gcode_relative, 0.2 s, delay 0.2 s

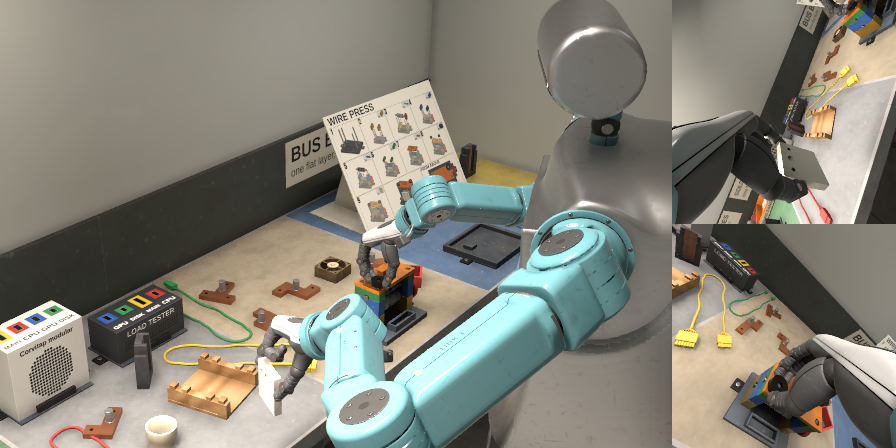R 407 -288 130, 0 0 -100, 91 -42 0, 22, tips 15 29 124, 24 65 125, 7 66 125. L 458 152 192, 43 9 -90, -68 68 -26, 37, tips 15 -11 125, 15 -82 125, 6 -45 63. Base. Camera 33 1207 1002, 26 -86 -44, -95 -30 1

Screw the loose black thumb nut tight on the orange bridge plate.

T1 G91 G1 X0.0 Y0.0 Z0.0 A0.0 B0.0 C0.0 S6.9
T2 G91 G1 X0.0 Y0.0 Z0.0 A0.0 B0.0 C0.0 S22.1
